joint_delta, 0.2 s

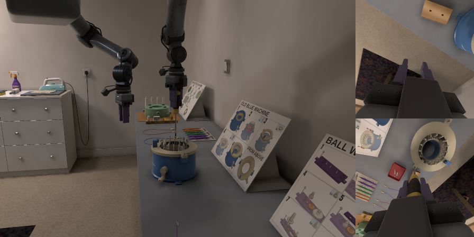R joints 89 -7 -126 70 -55 11 -125, 486 42 273, 0 1 -100, -90 -44 0, 30. L joints 50 48 -92 110 -67 -35 145, 310 215 189, 0 0 -100, 0 -100 0, 36. Torso joints 749. Base. Camera -71 -932 473, 49 84 -23, 87 -50 1

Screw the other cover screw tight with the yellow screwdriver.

R502494484500516505351470 L500500500500499500500500 B500500500
